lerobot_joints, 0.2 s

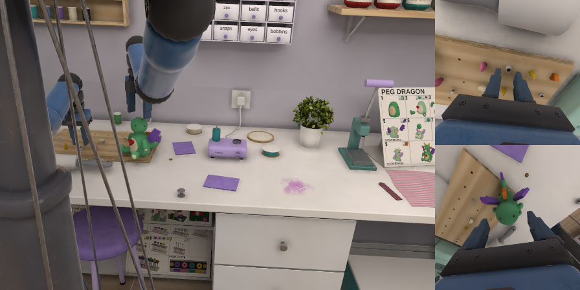R joints -33 48 56 2 -105 -118, 584 122 182, -4 2 -100, -47 -88 0, 81. L joints 16 17 87 1 -98 -4, 540 344 56, 9 2 -100, -21 98 0, 29. Torso joints 676. Base. Camera -530 -437 626, 88 21 -42, 25 -97 4
{"right_j1.pos": -33.1, "right_j2.pos": 47.9, "right_j3.pos": 56.2, "right_j4.pos": 2.1, "right_j5.pos": -105.2, "right_j6.pos": -118.0, "right_grip.pos": 87, "left_j1.pos": 15.8, "left_j2.pos": 16.5, "left_j3.pos": 86.6, "left_j4.pos": 0.6, "left_j5.pos": -97.6, "left_j6.pos": -3.8, "left_grip.pos": 31, "t1.pos": 675.7, "forward.pos": 0.0, "left.pos": 0.0, "turn_left.pos": 0.0}

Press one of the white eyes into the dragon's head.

{"right_j1.pos": -33.0, "right_j2.pos": 47.9, "right_j3.pos": 56.2, "right_j4.pos": 2.2, "right_j5.pos": -105.2, "right_j6.pos": -118.0, "right_grip.pos": 87, "left_j1.pos": 15.7, "left_j2.pos": 16.5, "left_j3.pos": 86.6, "left_j4.pos": 0.5, "left_j5.pos": -97.7, "left_j6.pos": -3.7, "left_grip.pos": 31, "t1.pos": 675.7, "forward.pos": 0.0, "left.pos": 0.0, "turn_left.pos": 0.0}
